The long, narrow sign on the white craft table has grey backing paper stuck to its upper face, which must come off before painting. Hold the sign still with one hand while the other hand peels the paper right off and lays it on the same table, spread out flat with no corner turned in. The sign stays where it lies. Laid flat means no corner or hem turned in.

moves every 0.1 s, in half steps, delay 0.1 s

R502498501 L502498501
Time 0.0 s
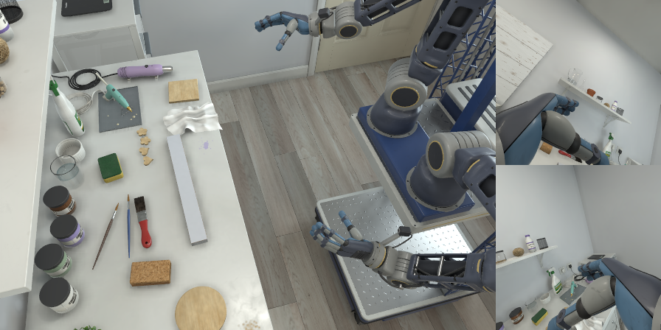C553 R512661479420537453445484582081t513490603i518589604m503590605r489590602e628605460 L547707359442489581571543556081t513510603i518411604m503411605r489410602e630658317

Rm500499500
Ri498500500m500484499r500491501
Ri496500500m500463488r500464495
Ri496500500m501453468r502447473
Ri497500500m502465463r502457456
Rm501485474r502481464
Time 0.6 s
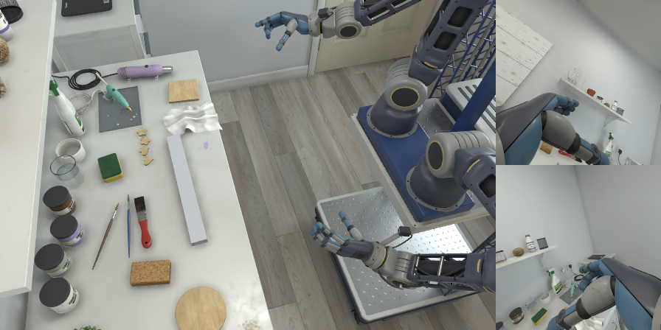C553 R512661479420537453445484582064t513490603i514589604m504544584r490542587e628605460 L547707359442489581571542556081t513510603i518411604m503411605r489410602e630658317

Rm501496489r501497482
Rm500499495r500499494
Rm500500496r500500495
hold
Rr500501498 Li501500500r500509501
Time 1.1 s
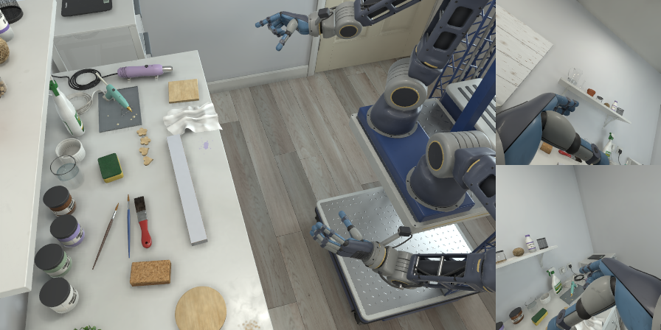C553 R512661479420537453445484582061t513489603i513589604m505537563r491533557e628605460 L547707359442489581571542556081t513510603i518411604m503411605r489410602e630658317

Lm501500500r500536496
Li502500500m502500500r502553473
Lr502543457
Lr502520463
hold
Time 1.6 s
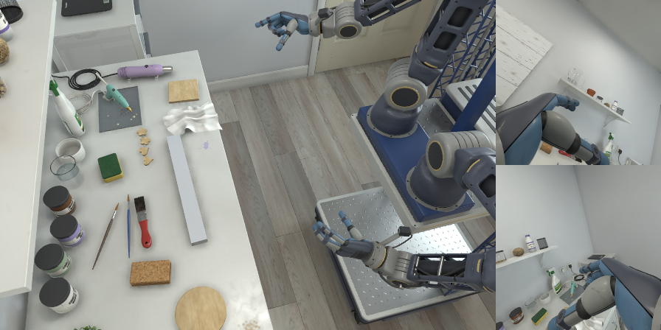C553 R512661479420537453445484582061t513489603i513589604m505537563r492534555e628605460 L547707359442489581571542556081t513510603i520411604m505411605r491466569e630658317

Lr500501494
Rt500501500i500499500 Lt500499500i500501500m500501500r500499495
R492510503502496501500t500512501i500489501 L493502502498500499500t500489501i500508501m500511500
R477526504506490500500t500512501i500485501 L480508501494500493500t500491501
R457546507511484498500t500514501i500485501 L461520502490502488500t500493501i500507501m500505500
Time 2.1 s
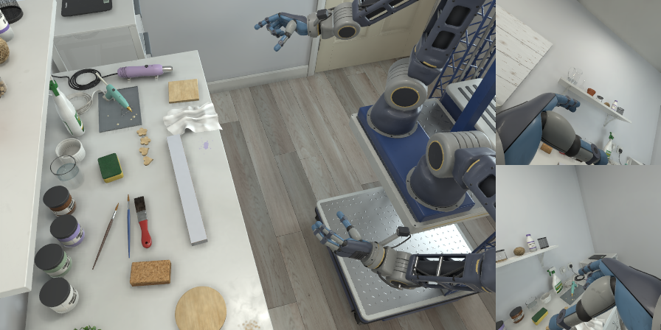C553 R510663479421537452443483581050t513496604i513581605m505537563r492534555e626604461 L545707359442491581571542556075t513504604i520416605m505417605r491466556e630658316

R441564510516478497500t500513500i500487500 L441530503485504484500i500502500
R432572511520474497500t500513500i500488500 L426534502482504480500t500491501i500504501m500503500r500500499
R430576510520472497500t500512500i500488500 L425534501482502478500t500499500i500499500m500501500r501500500
R428576509518474498500t500510500i500493500 L425536501482502478500t500491501i500504501m500505500r500500499
R427576511518474498500t500508500i500495500 L425536501481502478500t500503499i500498499m500501500r500500501
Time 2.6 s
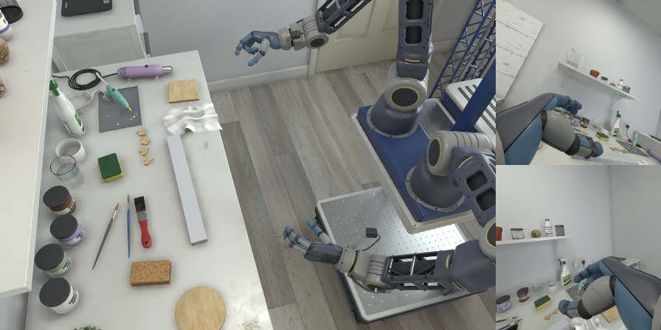C553 R493682481434549443426473562021t513515605i513561605m505537563r492534555e595606472 L527717360445513583580536548063t513497605i520421606m505421605r492466555e616656319

R430574510520472499500t500502499i500495499 L425536501481502478500i500500499m500499500
R430574510520474497500t501514496i502482495m500500498r500500498 L424536503480502480500m500498500
R428574509520474497500t500506499i500494499m500500499r500500499 L424536503480502480500t500503500
R428574509520474499500t501517495i502486495m500500498r500500498 L424536503481502478500
R429574507518474498500t499495502i498509503m500500501r500500501 L425536501482502478500
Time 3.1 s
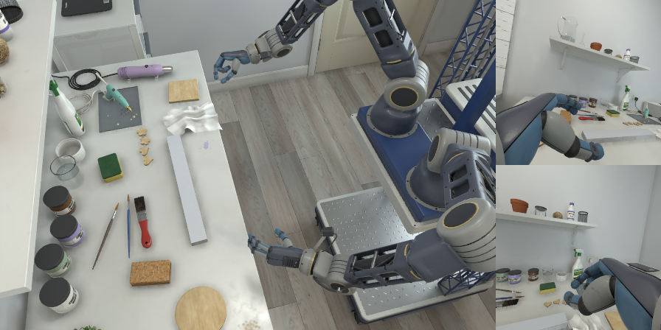C553 R472704483451561438413465535002t513528603i514548603m505537561r492534554e565620484 L505729360453538579588527539066t513500604i520421605m505421605r492466556e598654325

R429574507519474496500 L425536501482504478500
R429574507520474497500i498511503 L424536503481504478500
R429576507520474497500 L424536503480502480500
R429576507519474496500 L424538503480502480500
R428574509520474499500 L424538503481502478500
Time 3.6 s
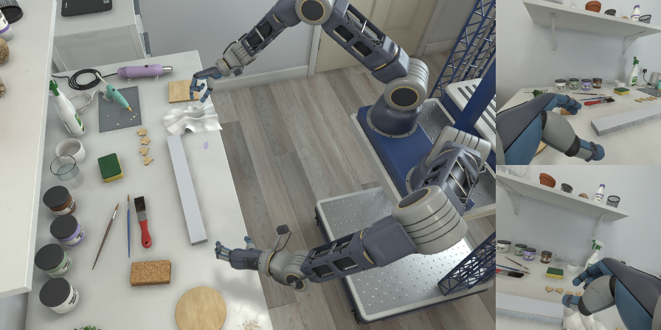C553 R453726485469574440407465504011t512523605i513556605m505537562r492534555e545642491 L484740360466560572593514532067t513500605i520421605m505421605r492466556e580657334

R428572509520474499500 L424536503482502478500
R429570507518474498500 L426534502482502480500
R438562505515478499500 L437528502483502483500
R453548506513484500500 L454520502488502487500
R470526501510490502500 L474512501494500493500
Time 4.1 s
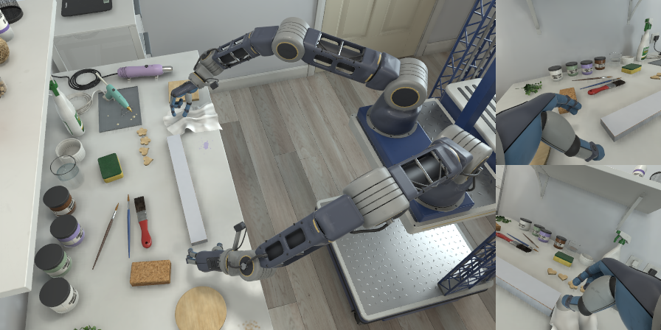C553 R434746487485584448408468476012t512522605i513556605m505537562r492534555e530673492 L465751361481576562596501528067t513500605i520421605m505421605r492466556e561664350

R487508500 L491504501
R500498500500500500500
hold
R502496501
hold
hold
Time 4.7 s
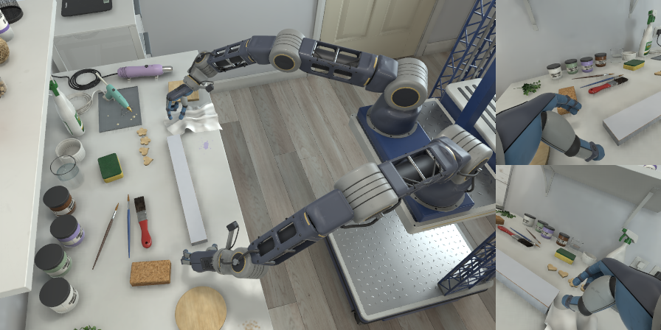C553 R432749487486585450409469473012t512522605i513556605m505537562r492534555e528683492 L463752361482577561596500529067t513500605i520421605m505421605r492466556e557666354

hold
R504494500 L504496500
hold
hold
hold
R503502497504496506500 L500504513498500499500
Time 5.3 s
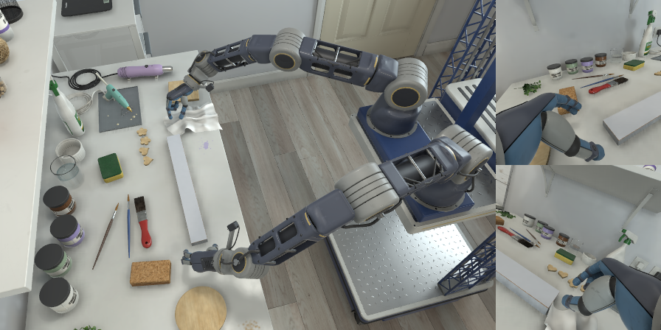C553 R432748487486585450409469473012t512522605i513556605m505537562r492534555e528682492 L463752360482577561596500529067t513500605i520421605m505421605r492466556e558666354

R504508495507490511500 L497512525
R505514493509484516500 L491520540498500499500
R506520489511480521500 L488526549e488522508
R507520488512480524500 L489528551498500499500
R509522488512480524500 L492528544
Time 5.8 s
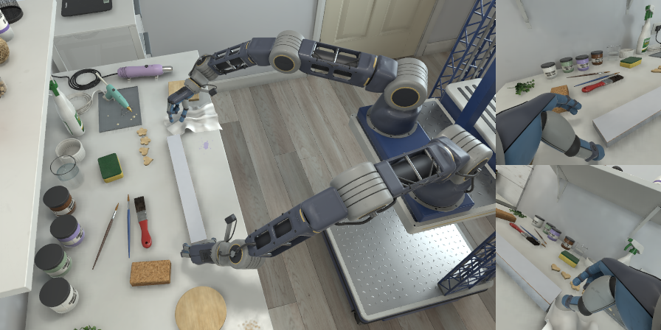C553 R432752485481587454417461461012t512522605i513556605m505537562r492534555e528685493 L461756369482578560596500529067t513500605i520421605m505421605r492466556e555668356

R508522490514478525500 L493524536
R508520490513478522500 L495522526
R506516489510484519500 L496516516
R505510493508490514500 L498510512
R505504498504494506500
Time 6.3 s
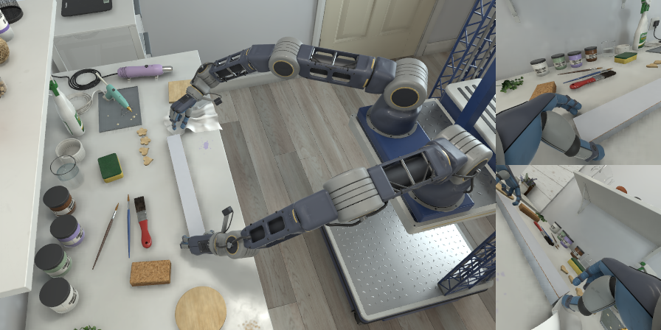C553 R433758483471587459436451441012t512522605i513556605m505537562r492534555e528691493 L458763377483579559596500529067t513500605i520421605m505421605r492466556e553674357

hold
hold
hold
L502500501
L502504501
L502506501
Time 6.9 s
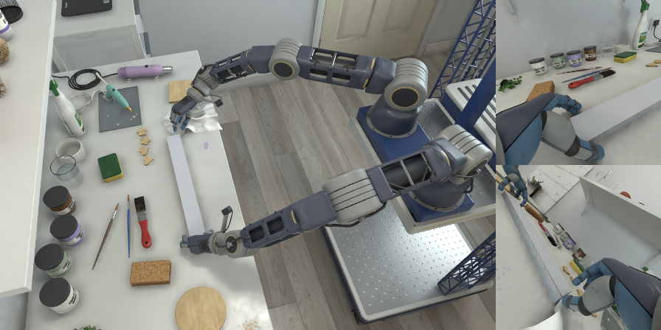C553 R434759482470587460439450439012t512522605i513556605m505537562r492534555e528692493 L458764378483579559596500529067t513500605i520421605m505421605r492466556e552675358

L503504499
L503506499
L502506501
L502506501
L502506501
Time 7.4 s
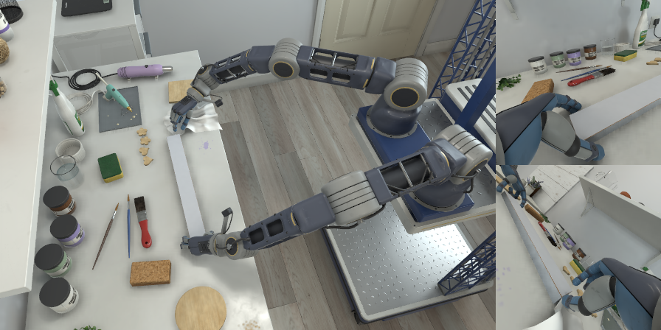C553 R434759482470587460438450439012t512522605i513556605m505537562r492534555e528692493 L458766378483579559596500529066t513500605i520421605m505421605r492466556e552677357

L504508501
L504496501
L504496501
hold
hold
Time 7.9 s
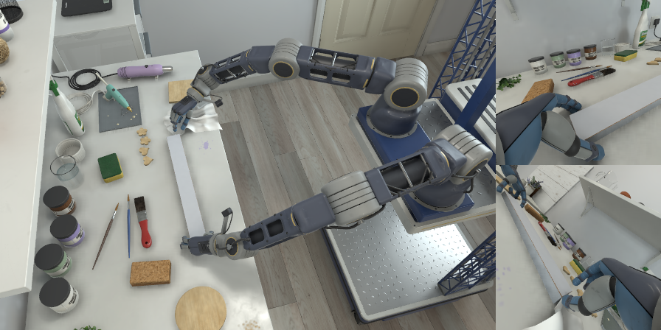C553 R434759482470587460438450439012t512522605i513556605m505537562r492534555e528692493 L458766378482579559596500529067t513500605i520421605m506421605r492466556e552677357

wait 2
R503500499 L504496501t500496500i500506500m500505500
R501502498
R499504497 Li500506500m500505500
R500506496 L503496499t500496500i500506500m500505500
R501510496 Li500506500m500505500
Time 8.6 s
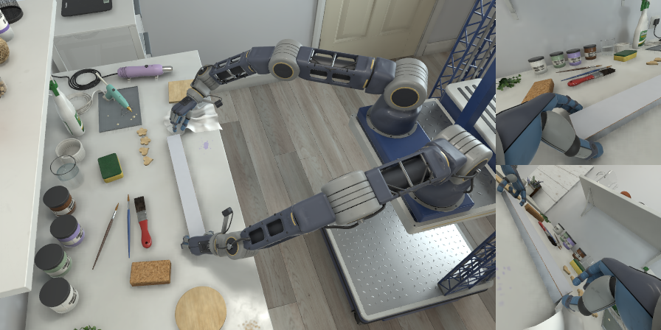C553 R433759482470587460439450439012t512522605i513556605m505537562r492534555e528693493 L458766378483579559596500529058t513497605i520427605m505426605r492466556e552676357

R500510496 Lt500496500i500505500m500505500
R500506496 Lt500496500i500499500m500505500
R500504496 L502498501i500498500m500505500
R500504496 Lt500501500m500505500
R500502496 Lt500492500i500506500m500504499r500500499
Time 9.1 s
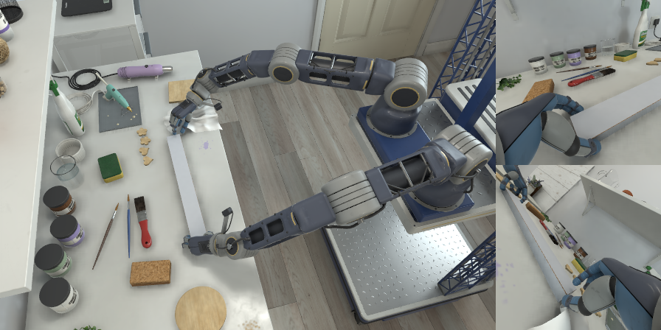C553 R433762481470587460438450439012t512522605i513556605m505537562r492534555e528696493 L458766378483579559596500529049t513493605i520431605m505432605r492466556e552676357

Lt501481498i499511499m500508498r500500497
Lt502472495i499514498m499511497
Lt502473495i499513498m499513497
Lt502473494i499514498r500500498
Lt502473494m500514496r500500498
R499498497 Lt502472494i499515498r500500498
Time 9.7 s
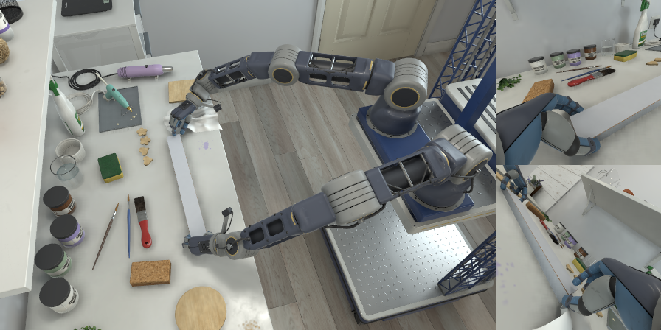C553 R433763480470587460438450439012t512522605i513556605m505537562r492534555e528697492 L458766378483579559596500529045t513491605i520434605m505434605r492466552e552676357

R498498495 Lm500515496r500500498
R500496496500502500500
R499492497 Lt502471494i499515497r500499498
R499490497
R501490498
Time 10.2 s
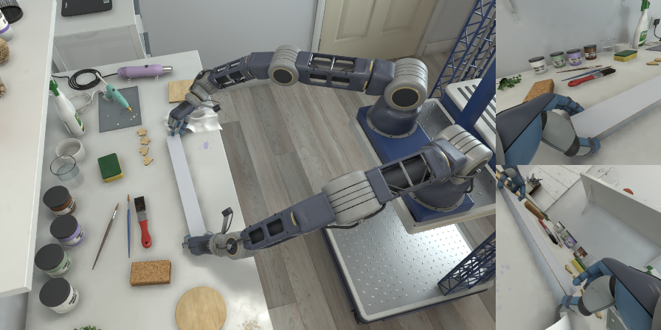C553 R432762480469587461438450439012t512522605i513556605m505537562r492534555e528697492 L458766378483579559596500529044t513491605i520434605m506434605r492465549e552676357

R501490498 L502498501499500502500i499515497r500499498
R501490496
R500490496
R500492496
R500494496
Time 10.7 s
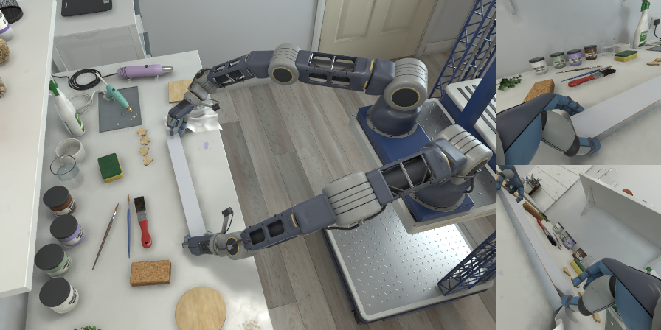C553 R431760479469587460438450439012t512522605i513556605m505537562r492534555e527695491 L458766378482579559596500529044t513491605i520434605m506434605r492464547e553676357

R500494496
R501496496
hold
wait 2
R504498501t500506500i500495500
R503500503
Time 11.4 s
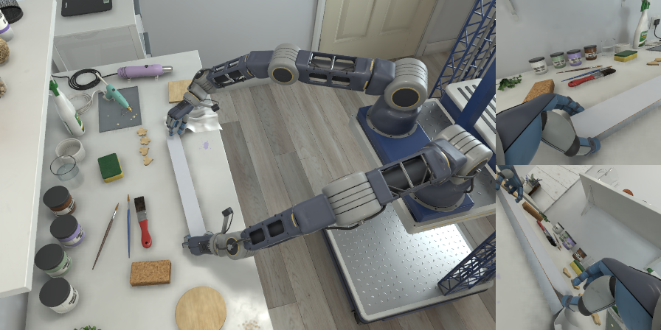C553 R431759478469587461438450439012t512522605i513556605m505537562r492534555e527695491 L458766378482579559596500529044t513491605i520434605m506434605r492464547e553676357

R503502503t500506500i500494500
Rt500505500i501494500
R504500501t500505500i501494500
R504502501t500505500i501494500
R504502501t500505500i501494500
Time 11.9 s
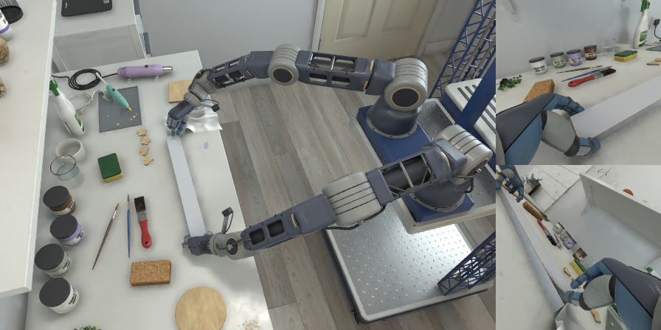C553 R431760478469587461438450439000t512530605i513548606m505537562r492534555e527695491 L458766378482579559596500529044t513491605i520434605m506434605r492464547e553676357

R503500503t500505500i501494499
R503500503t500506500i501493498
R504502501t500507499
Rt500507498
Rt501512496i502488496m500500498r500500499
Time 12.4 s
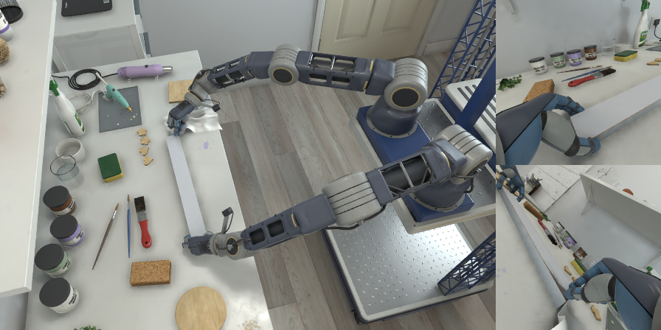C553 R431761479469587461438450439000t512534606i514544606m505537562r492534555e527696491 L458766378482579559596500529044t513491605i520434605m506434605r492464547e553676357

Rt502518494i503483493m500500497r500500497
Rt502519493i503482492
R503496499m500500497
R502492501r500500498
R502488501m500500497r500500498
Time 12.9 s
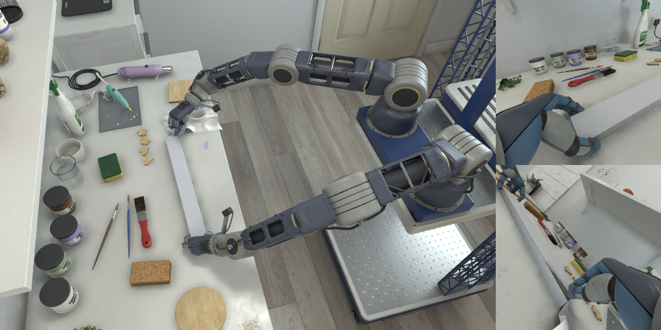C553 R432761479469587460438450439000t510536605i514542605m505537559r492534552e527696491 L458766378482579559596500529044t513491605i520434605m506434605r492464547e553676357

R502486501r500500498
R503480499m500500497r500500498
R503476497r500501498
R504472495m500500498r500501498
R504472495m500501498r500501498
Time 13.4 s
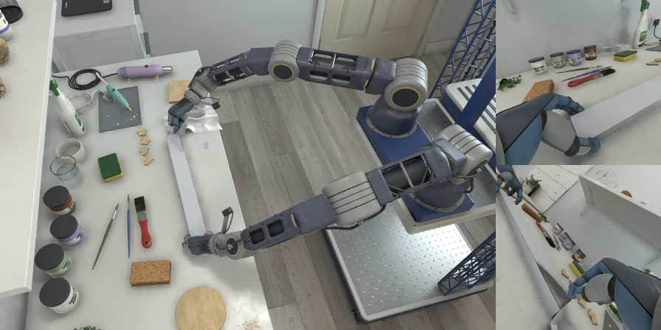C553 R432757478469587460438450439000t510536605i514542605m505537555r492535549e527692491 L458766378482579559596500529044t513491605i520434605m506434605r492464547e553677357

R503480497
Rr500501499
hold
hold
R503488497500502500500
R505476493500504500500
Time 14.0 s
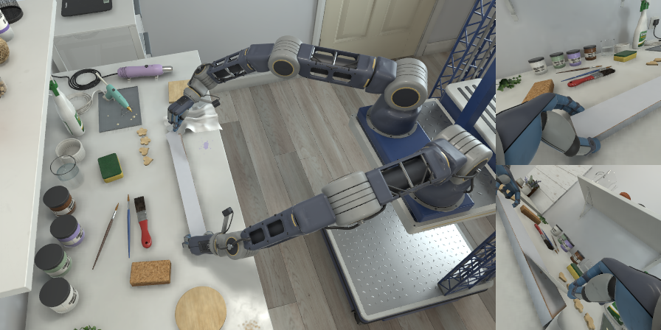C553 R432754478469587460438450439000t510536605i514542605m505538553r491536547e527688490 L458766378482579559596500529044t513491605i520434605m506434605r492464547e552676357

R504462491503506499500
R506454489503508499500
R507450488501510498500
R507450488501510496500
R505450487501510496500
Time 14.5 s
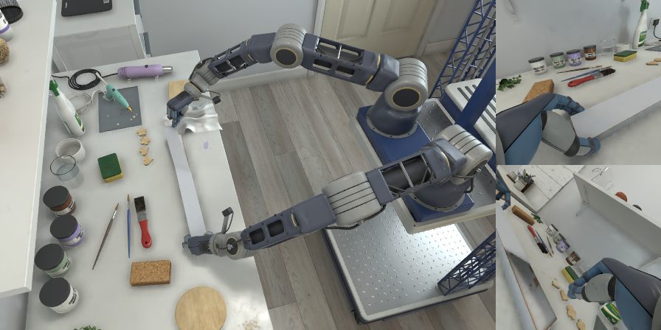C553 R433745475468587463434452443000t510536605i514542605m505538553r491536547e529674487 L458766378482579559596500529044t513491605i520434605m506434605r492464547e552676357

R505452487503510499500
R507452488503510499500
R507450488501512498500
R509450488501512498500
R509450488503510499500
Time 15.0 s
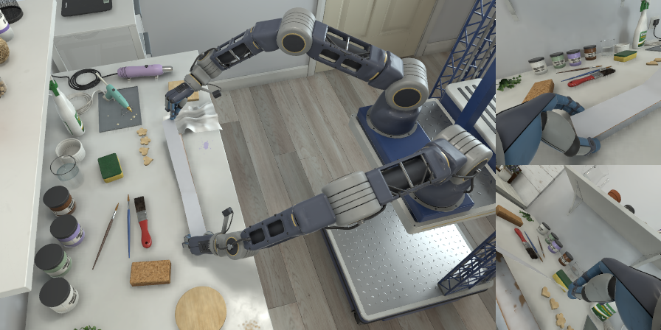C553 R434732472466589468427454450000t509536605i514542605m505538553r491536547e532659482 L458766378482579559596500529044t513491605i520434605m506434605r492464547e552676357

R511452489503510499500
R512452490500510500500
R514452490500512500500
R516452491500512500500
R516450491500512500500
